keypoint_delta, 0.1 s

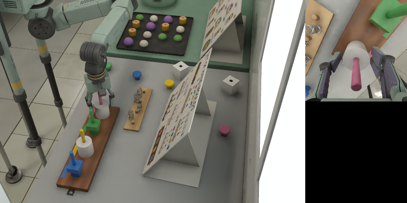R -220 1012 1043, 0 100 0, -94 0 -34, 67. Base. Camera 1081, -2 69 72, 100 2 0

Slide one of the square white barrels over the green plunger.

R500465500
